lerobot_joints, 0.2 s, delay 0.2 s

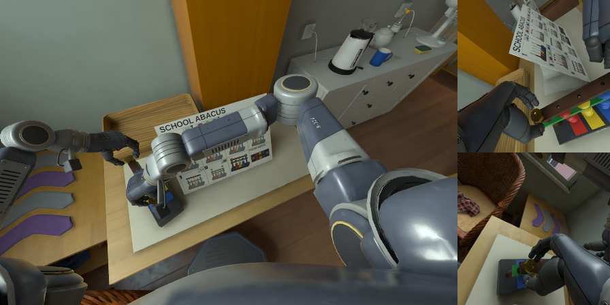R joints -1 82 -97 99 70 -50 18, 295 178 190, 0 -1 -100, 5 100 -1, 34, tips 15 22 124, 24 71 126, 6 71 125, -10 40 63, -21 39 57. L joints 75 66 -81 97 89 -72 -40, 459 270 191, 0 0 -100, -55 83 1, 34, tips 15 -22 125, 24 -71 125, 6 -71 125, -10 -40 63, -21 -39 56. Torso joints 622. Base. Head -11 57. Camera 101 -12 690, 53 -11 -84, -20 -98 0
{"right_j1.pos": -1.0, "right_j2.pos": 82.3, "right_j3.pos": -96.9, "right_j4.pos": 99.2, "right_j5.pos": 70.0, "right_j6.pos": -49.5, "right_j7.pos": 18.3, "right_grip.pos": 35, "right_thumb_x.pos": 14.9, "right_thumb_y.pos": 22.4, "right_thumb_z.pos": 124.5, "right_index_x.pos": 23.5, "right_index_y.pos": 71.2, "right_index_z.pos": 125.6, "right_middle_x.pos": 6.3, "right_middle_y.pos": 71.4, "right_middle_z.pos": 125.1, "right_ring_x.pos": -9.6, "right_ring_y.pos": 39.7, "right_ring_z.pos": 62.7, "right_little_x.pos": -21.2, "right_little_y.pos": 39.4, "right_little_z.pos": 57.0, "left_j1.pos": 74.5, "left_j2.pos": 65.6, "left_j3.pos": -81.1, "left_j4.pos": 96.5, "left_j5.pos": 89.3, "left_j6.pos": -71.9, "left_j7.pos": -40.2, "left_grip.pos": 36, "left_thumb_x.pos": 15.0, "left_thumb_y.pos": -21.8, "left_thumb_z.pos": 124.6, "left_index_x.pos": 23.8, "left_index_y.pos": -71.0, "left_index_z.pos": 125.4, "left_middle_x.pos": 6.3, "left_middle_y.pos": -71.1, "left_middle_z.pos": 125.1, "left_ring_x.pos": -9.8, "left_ring_y.pos": -39.7, "left_ring_z.pos": 63.5, "left_little_x.pos": -21.3, "left_little_y.pos": -38.9, "left_little_z.pos": 55.8, "t1.pos": 622.4, "forward.pos": 0.0, "left.pos": 0.0, "turn_left.pos": 0.0, "pan.pos": -11.4, "tilt.pos": 57.4}

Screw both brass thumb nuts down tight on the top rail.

{"right_j1.pos": -2.7, "right_j2.pos": 78.9, "right_j3.pos": -91.2, "right_j4.pos": 86.6, "right_j5.pos": 98.5, "right_j6.pos": -56.1, "right_j7.pos": -34.4, "right_grip.pos": 35, "right_thumb_x.pos": 14.7, "right_thumb_y.pos": 22.6, "right_thumb_z.pos": 124.4, "right_index_x.pos": 23.4, "right_index_y.pos": 71.1, "right_index_z.pos": 125.6, "right_middle_x.pos": 6.4, "right_middle_y.pos": 71.1, "right_middle_z.pos": 125.1, "right_ring_x.pos": -9.6, "right_ring_y.pos": 39.7, "right_ring_z.pos": 65.5, "right_little_x.pos": -21.3, "right_little_y.pos": 39.2, "right_little_z.pos": 58.8, "left_j1.pos": 79.1, "left_j2.pos": 60.5, "left_j3.pos": -83.2, "left_j4.pos": 109.4, "left_j5.pos": 64.3, "left_j6.pos": -68.4, "left_j7.pos": -1.5, "left_grip.pos": 36, "left_thumb_x.pos": 15.0, "left_thumb_y.pos": -21.6, "left_thumb_z.pos": 124.6, "left_index_x.pos": 23.8, "left_index_y.pos": -70.9, "left_index_z.pos": 125.3, "left_middle_x.pos": 6.3, "left_middle_y.pos": -71.2, "left_middle_z.pos": 125.1, "left_ring_x.pos": -9.8, "left_ring_y.pos": -39.7, "left_ring_z.pos": 65.4, "left_little_x.pos": -21.4, "left_little_y.pos": -38.8, "left_little_z.pos": 59.4, "t1.pos": 622.6, "forward.pos": 0.0, "left.pos": 0.1, "turn_left.pos": 0.0, "pan.pos": -11.6, "tilt.pos": 57.4}
